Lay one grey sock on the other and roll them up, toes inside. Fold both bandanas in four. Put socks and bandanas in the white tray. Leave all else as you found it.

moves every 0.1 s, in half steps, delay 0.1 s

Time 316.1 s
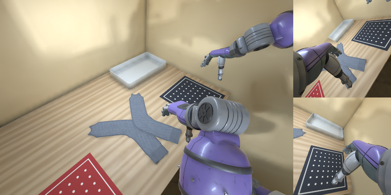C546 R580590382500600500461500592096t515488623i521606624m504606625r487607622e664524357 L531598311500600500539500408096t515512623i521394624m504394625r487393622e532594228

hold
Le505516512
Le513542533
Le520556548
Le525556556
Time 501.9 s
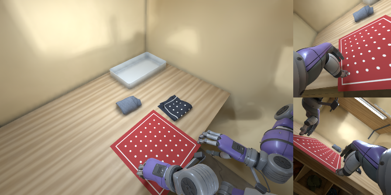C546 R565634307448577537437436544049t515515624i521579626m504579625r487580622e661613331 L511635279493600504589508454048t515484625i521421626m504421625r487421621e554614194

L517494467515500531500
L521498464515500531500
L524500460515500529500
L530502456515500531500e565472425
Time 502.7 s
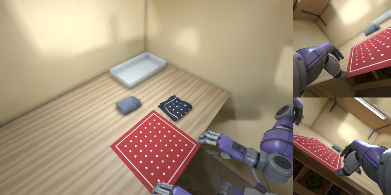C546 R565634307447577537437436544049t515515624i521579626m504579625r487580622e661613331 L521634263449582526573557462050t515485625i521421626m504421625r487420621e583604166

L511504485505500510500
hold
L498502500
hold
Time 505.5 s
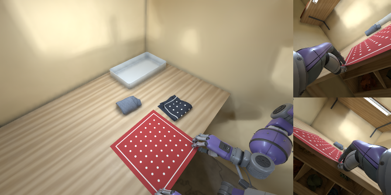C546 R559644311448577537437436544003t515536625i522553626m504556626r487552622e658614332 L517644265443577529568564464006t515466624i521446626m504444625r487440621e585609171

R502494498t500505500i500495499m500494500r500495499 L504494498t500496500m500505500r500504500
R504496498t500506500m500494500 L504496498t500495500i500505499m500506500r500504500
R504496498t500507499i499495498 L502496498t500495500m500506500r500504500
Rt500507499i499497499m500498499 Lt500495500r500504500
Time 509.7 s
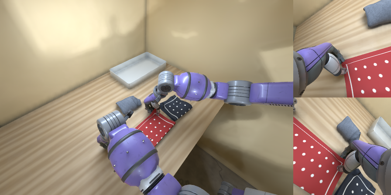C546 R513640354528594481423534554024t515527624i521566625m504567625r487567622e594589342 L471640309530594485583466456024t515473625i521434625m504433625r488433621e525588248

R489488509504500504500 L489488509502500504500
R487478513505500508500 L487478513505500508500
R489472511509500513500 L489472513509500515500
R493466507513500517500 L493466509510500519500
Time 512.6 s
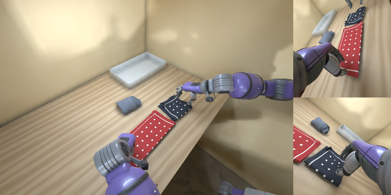C546 R553629370490599510427486567050t515515624i521579625m504579625r487580622e651596356 L486635299499600492492492401030t515476625i521431625m504430625r488430621e525597221

L500528504
L497534506
L498534504500498500500
L498522502
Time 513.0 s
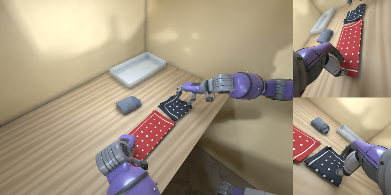C546 R553629370490599510427486567050t515515624i521579625m504579625r487580622e651596356 L486641300499600491492491401030t515476625i521431625m504430625r488430621e526598223

L500510500
L500506500
L500506496498498500500
L510504475498486500500i500498501
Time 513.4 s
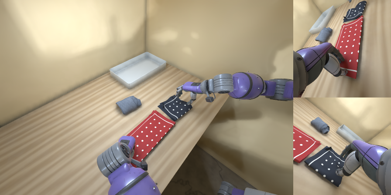C546 R553629370490599510427486567050t515515624i521579625m504579625r487580622e651596356 L486643301499600492493492401029t515476625i521432625m504431625r488430621e526598223

L518504451498474500500
L525504440498468500500
L530502436498464498500
L538502439498462498500
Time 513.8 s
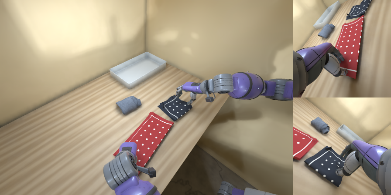C546 R553629370490599510427486567050t515515624i521579625m504579625r487580622e651596356 L489643293501600491509491401031t515476625i521430626m504431625r488430621e530602213

L543502446498462500500i500501500
L546500454498462500500
L552500458498462500500
L555500467500462500500i500501500
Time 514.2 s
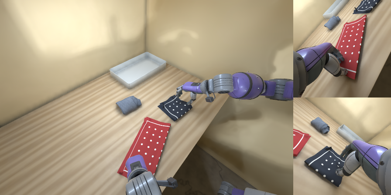C546 R553629370490599510427486567050t515515624i521579625m504579625r487580622e651596356 L500642280504600492540491409031t515476625i521430626m504431625r488430621e541607196

L558500475500462500500
L560502483498462500500
L559502491498462500500
L560504501500464500500
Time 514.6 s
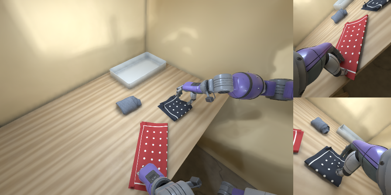C546 R553629370490599510427486567050t515515624i521579625m504579625r487580622e651596356 L513643275506600493565491424030t515476625i521431626m504431625r488430621e553613192

L560506507500464500500
L559506515498462500500
R500500500 L558504523498462498500
L555504531498462498500i500499500
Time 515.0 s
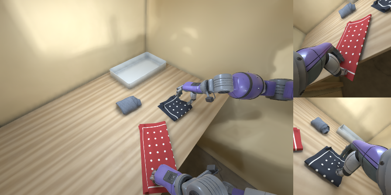C546 R553629370490599510427486567050t515515624i521579625m504579625r487580622e651596356 L525643278507600496584492446030t515476625i521431626m504431625r488430621e564619200

L549504538498464500500
L544502546498464500500
L540502552498464498500i501499500
L535504557498462498500
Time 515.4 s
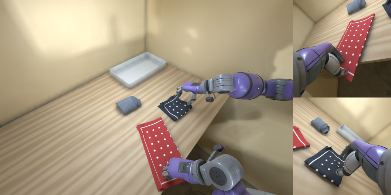C546 R553629370490599510427486567050t515515624i521579625m504579625r487580622e651596356 L536643286508600498596491472030t515476625i521431625m504431625r488430621e574623216

L531502561498464500500
L531502557498474500500
L533502553500482500500
L536502547i500499500
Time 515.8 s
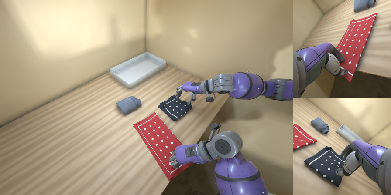C546 R553629370490599510427486567050t515515624i521579625m504579625r487580622e651596356 L543643299509600499600491496030t515476625i521431625m504431625r488430621e581623232

L533502539500498500500i500499500
L520502524
L507502509
hold
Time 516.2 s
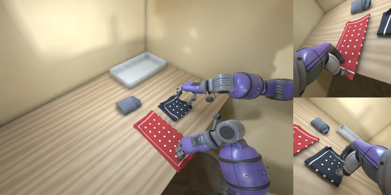C546 R553629370490599510427486567050t515515624i521579625m504579625r487580622e651596356 L548643306509600499600491499031t515476625i521430625m504431625r488430621e583622237

hold
L508502503e494502499
L516502505e490500499
Li499501500
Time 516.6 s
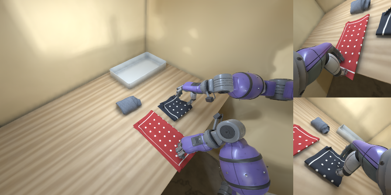C546 R553629370490599510427486567050t515515624i521579625m504579625r487580622e651596356 L549643306509600500600491499031t515476625i521430625m504431625r488430621e582622237

hold
hold
hold
hold
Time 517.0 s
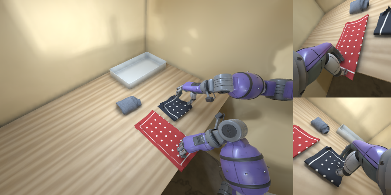C546 R553629370490599510427486567050t515515624i521579625m504579625r487580622e651596356 L550643306509600500600491499030t515476625i520431625m504431625r488430621e582622237

L498482498e483500507
L496462498500502500500t500503500i501497501m500497500r500497500e471498509
L492464495502512504500t500508500i501491501m500491500r500492500e458498496
L491478493503522506500t500509500i500491500m500491500r500491500e452500476
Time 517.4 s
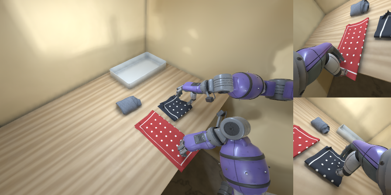C546 R553629370490599510427486567050t515515624i521579625m504579625r487580622e651596356 L549637306507600500600493495037t515479625i521427626m504427625r488426621e577621237

L491486491505530508500e457502462
L491490491507532509500e468502457
L489494491507534511500i500499500
R501500494 L487496491507534511500
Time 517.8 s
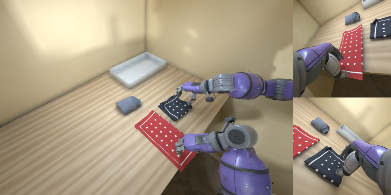C546 R553629370490599510427486567050t515515624i521579625m504579625r487580622e651596356 L547635304500600503596501471049t515485625i521421625m504421625r488420621e569622228

R505502468503496506500 L487496489507534511500
R507504438507490513500 L487496489507534511500e479498446
R511504417509486517500 L489496489505534510500e481496446
R512506405510484519500 L487496487505532510500
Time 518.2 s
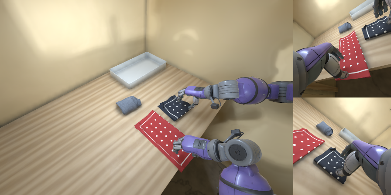C546 R554629358481597513424477561050t515515624i521579625m504580625r487580622e656599352 L544634302494599509584510447050t515485625i521421626m504421625r488420621e563621217

R513506401512482519500 L487496487507532511500
R513506399512482519500 L491498487507534511500
R513506399512482521500 L495498486507534511500
R513508401510482521500e534524451 L495500486507532509500
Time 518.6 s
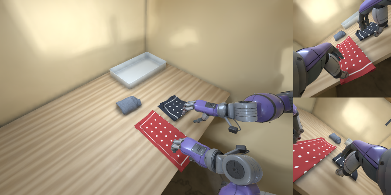C546 R556630339466592518422462549050t515515624i521579625m504580625r487580622e662603345 L542633300489598515570518431050t515485625i521421626m504421625r488420621e558619207

R513508401510482519500e532522451 L497500486509530511500
R513510401512482519500e531522445 L500500482513526513500
R513512403512482521500e531520441 L506502476519514514500
R512514405510484519500e529516440 L511504471527504516500
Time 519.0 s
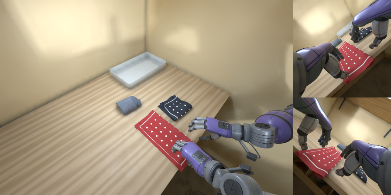C546 R559632315448583520424445533050t515515624i521579625m504580625r487580622e671610330 L542633296483595527551532420050t515485625i521421626m504421625r488420621e553612189

R511514419509486517500e523510450 L517504469532500519500
R507512440507488513500 L521506470532500521500
R503510468 L525510468530500519500
R501504492502498502500 L527510470527500516500
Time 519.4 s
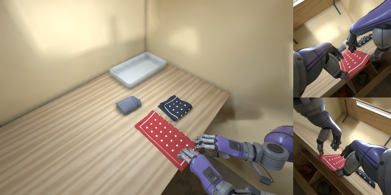C546 R560634301439577519427436524050t515515624i521579625m504580625r487580622e675611322 L546634289470582549544557431050t515485625i521421626m504421625r488420621e569608173

R500500500 L518508481515500511500e558492475
hold
hold
hold
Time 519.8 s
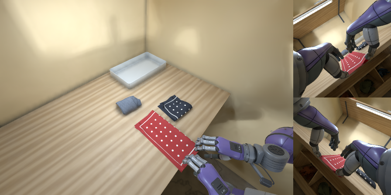C546 R560634301439577519427436523050t515515624i521579625m504580625r487580622e675611321 L548634287466577554541564435050t515486625i521421626m504421625r488420621e576607170

R498524504 L500522502
R495548506 L497546506
R493556507 L493556507500498500500
R491554511 L489554509
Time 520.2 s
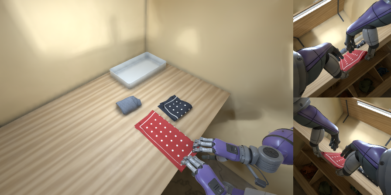C546 R559642302439577520427436523050t515515624i521579625m504580625r487580622e674612320 L547642288466577554541564435050t515486625i521421626m504421625r488420621e581609173

R486538517 L485538513
R480522520e481506512 L480520518
R476508522 L476508522
R478502522t500504500i500497500m500497500r500497500 L476502522t500497500i500503500m500503500r500503500
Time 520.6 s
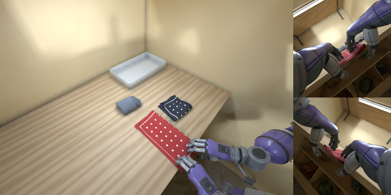C546 R556648305439577520427436523050t515515624i521579625m504580625r487580622e672613321 L544648291465577554541564435050t515486625i521421626m504421625r488420621e582612176

R484498517t500506500i500495500m500495500r500495500 L483498515t500495500i500505500m500505500r500505500
R493496509t500506500i500495500m500495500r500494500 L491496507t500495500i500505500m500505500r500505500
Rt500504500i500495500m500495500r500494500 L498496502t500495500i500506500m500505500r500505500
R502494500t500504500i500495500m500495500r500494500 L500494498t500496500i500506500m500505500r500505500e492496495
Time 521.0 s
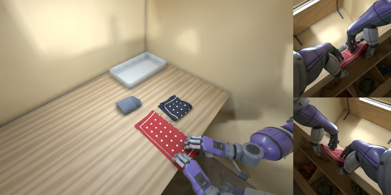C546 R553648308439577519427436523038t515521624i521573625m504574625r487573622e669614323 L540647294466577554541564435039t515480625i521427626m504427625r488426621e577613179

R504494498t500504500i500495500m500495500r500494500 L502494496t500496500i500506500m500505500r500505500e493496493
R504494498t500504500i500495500m500495500r500494500 L502494496t500495500i500506500m500505500r500505500e497496494
R504494498t500504500i500495500m500495500r500494500 L502496496t500495500i500506500m500505500r500505500e501496494
R504496498t500504500i500495500m500495500r500494500 L502496496t500495500i500506500m500505500r500505500e501496494
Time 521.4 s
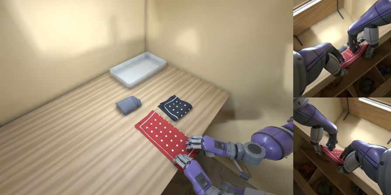C546 R554646308439577520427436523027t515525624i521567625m504567625r487566622e670613323 L541646293465577554541564435026t515475625i521435626m504433625r488433621e577612178

R504496498t500505500i500495500m500495500r500494499 L502494496t500495500i500506500m500505500r500504500e499498494
R504494498t500505500i500495500m500495500r500494499 L502494496t500495500i500506500m500505500r500505500e499498494
R504494498t500505500i500495500m500495500r500494500 L502494496t500495500i500506500m500505500r500504500e499496494
R504494498t500505500i500495500m500495500 L502494496t500495500i500506500m500505500r500505500
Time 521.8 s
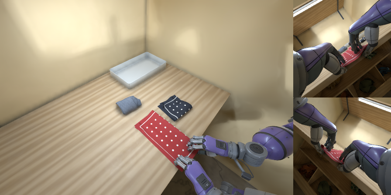C546 R555645308439577519427436523014t515531625i521561625m504561625r487558621e671613323 L541645292466577554541564435013t515469625i521442626m504440625r488439621e576612177

R504494500t500505500i500495500m500495500r500495500 L502494496t500494500i500507500m500505500r500505500
R504496500t500505500i500494500m500495500r500494500 L502496496t500494500i500507500m500505500r500505500
R504496498t500505500i500494500m500495500r500494500 L502496496t500494500i500508498m500505500r500505500
R504494498t500505500i500494500m500495500r501494500 L502494496t500493499m500506500r500505500
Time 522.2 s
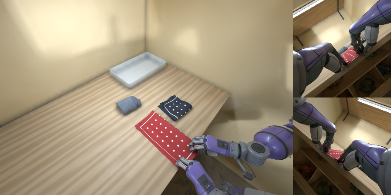C546 R556644307439577519427436523002t515537625i521554626m504554625r487551622e672612323 L542644292465577554541564435001t515463625i521448626m504446626r488445622e576611176

R504494498t500505500i500494499m500495500 L502494496t500492499m500506499r500505500
R504494500t500507500i500494499m500494500 L502496496t500494499i500503499m500506499r500505500
Rt500508499m500494499 Lt500491497i499505498m500501499r500505500
R502500500t500508497i499495498m500497498 Lt501486496i499508497m500502498
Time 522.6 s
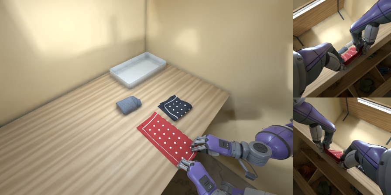C546 R557643307439577519427436523000t515538626i521551626m504550627r488547622e672612324 L542643291466577554541564435000t515463626i521449626m504450626r488450622e576611175

Rt500513496i499492497m500497498 Lt501482494i499510496m501504497
R500500500t501517494i499489496m501496497
Rt501518494
hold
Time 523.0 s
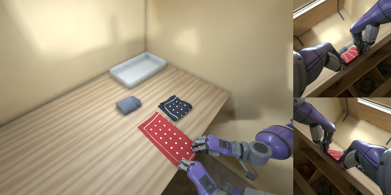C546 R557643307439577519427436523000t516538626i522550626m504549625r488547622e673612324 L542643291466577554541564435000t515463626i522450625m505450625r488453622e576610175

hold
hold
R489476513495500492500 L487474513495500492500
R478450526487502483500e464494549 L473448528487502485500
R467436537482502476500 L462438539478504480500
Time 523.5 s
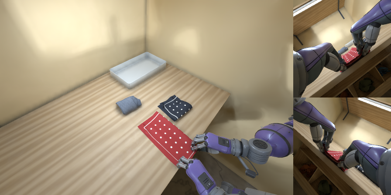C546 R555637310444581517424441527000t516538626i522550626m505548625r488547622e669611328 L540637294470581551545559433000t515463626i522450625m505450625r488453622e565610177

R462436543480500472500 L458436544474506478500
R456438548480498472500 L453440552474508476500
R453448554480500472500 L449448558476506476500
R447460560480500472500e412468564 L442458567476504478500e409470602
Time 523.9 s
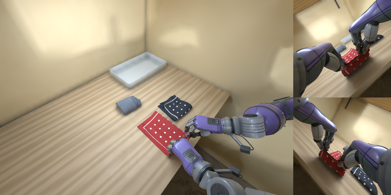C546 R545625320462592504414463534000t516539626i522551626m505548625r488547622e651608343 L530625304487593535550537422000t515463626i522450625m505450625r488453622e540606195

R444474563480500474500e417462555 L438472571476504478500
R440488567480500474500 L433484574478506476500
R440502567480500472500 L433498576478506476500
R442516567480502472500 L433516574476504476500
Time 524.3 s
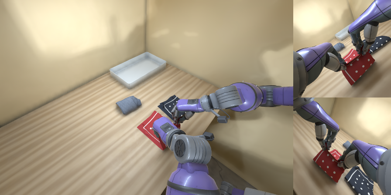C546 R533622334482598491408486537000t517539626i522551626m505548625r488547622e633600353 L517622319505598518551513415000t515463626i522450625m505450625r488453622e526598217

R444530563480502474500 L438530571476504476500
R453542554482502476500 L449538560480502478500
R460548545484502478500 L456544548483502482500
R469550535486502481500 L465546537483502484500
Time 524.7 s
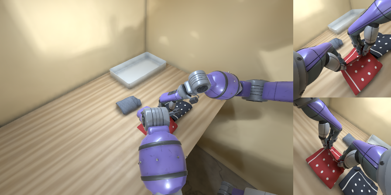C546 R523629345500597478408509538000t517539626i522551626m505548625r488547622e619596353 L506629332522598501548490413000t515463626i522450625m505450625r488453622e523592237

R475550530488502481500 L471546532485502485500
R480550526487502483500 L475546530485502487500
R482544520489502485500 L478542524487502489500
R491528511495500492500 L487524513
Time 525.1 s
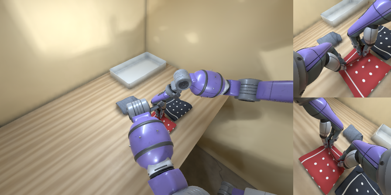C546 R518638350513594468410525537000t517539626i523551626m505548625r488547622e609593351 L501639338533594490544475414000t515463626i522450625m505450625r488453622e526585254

Ri498490496m500497499 L496508504i498509497m500503499
Rt499510496i498495498m500502500r499505500 Lt501489496i499503499m500499499r499495501
R500502500t499497499i499506500m499511501r499514501 Lt501501498i500490501m499490500r499487501
R500502502t499490499i499513501m500515501r500516500 Lt500510499i500487500m500485500r500484500
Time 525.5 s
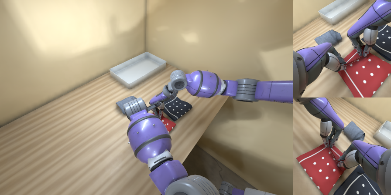C546 R518640351514594468411526537000t516539625i521553626m504552625r487553622e608593350 L501640338533594490544475414000t515461625i521447626m504446625r487447622e527585255

Rt499488499i499515500m500513500 Lt500513500i499485500m500487501r501489499
Ri500511499m500508500r500508499 Lt500509500i500491499m500493500r501492499
Rt500496500i500504499r500504500
hold
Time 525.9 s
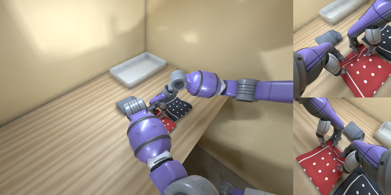C546 R518640351514594468411526537024t515527624i521566625m504566625r487566621e608593350 L500640338533594490544475414024t515473624i521433625m504434625r488434621e526585255

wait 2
R498498500t500498500i500502500m500503500r500502500 L500498500t500504500i500497500m500497500r500496500
R493492507502500502500t500496500i500504500m500504500r500504500 L493492507502498502500m500496500
R489484513505500507500m500504500 L489484513506498505500
R489476515507500511500 L489474515509498509500
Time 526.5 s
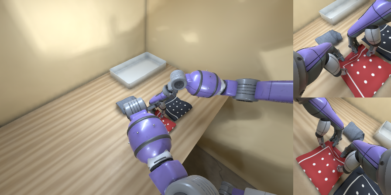C546 R517639352512594469410524537030t515524624i521569625m504569626r488570622e608592350 L500639339532594491545476414030t515476624i521431625m504430625r488430621e526584255

R493470511509500513500 L489468511511498511500
R495464506513500517500 L493464505515498513500
R498464502513500517500 L498466502515496515500
R500476502507500511500 L500478500511498511500
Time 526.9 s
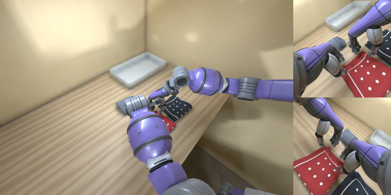C546 R515632354502597477408511538032t515523624i521570625m504571626r488571622e612593352 L497632341523597500548489413031t515476624i521430625m504430625r488430621e524586250

R500492500502500504500
L500500500
hold
R504500500502502500500t500499500i500502500m500501500r500502500 L496500498500498500500t500502500i500498500m500498500r500498500
